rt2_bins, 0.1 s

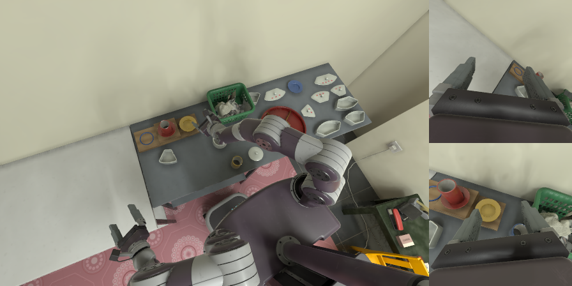R 593 -36 188, 82 4 -57, 22 -94 24, 78. L 342 448 272, 95 13 -27, 22 -92 33, 94. Base. Camera 170 193 1092, 28 -22 -93, -53 -85 4

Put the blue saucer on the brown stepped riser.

0 123 110 132 120 128 127 42 128 128 128 128 128 128 0 128 128 128
